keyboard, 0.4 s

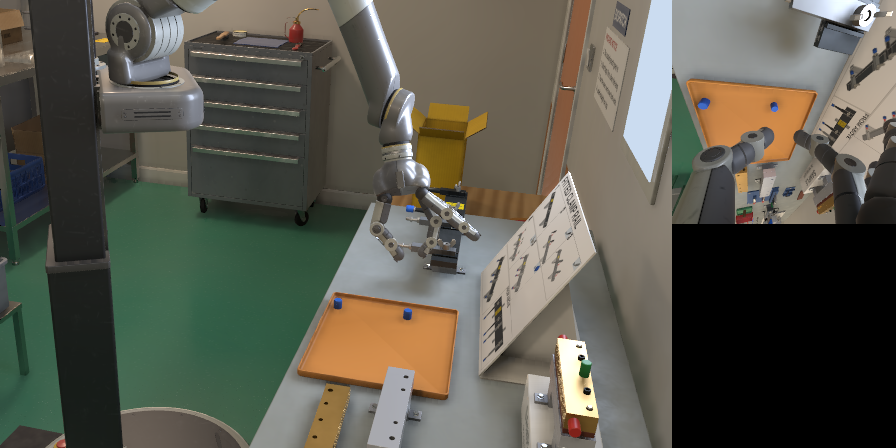R 177 591 1318, 19 92 -36, 97 -22 -6, 25, tips 0 -25 176, 30 124 157, 0 23 178, -30 125 157. Base. Camera 730, 2 38 92, 100 -5 0

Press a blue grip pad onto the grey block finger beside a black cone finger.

> d2 f40 s30 k1 q9 j11
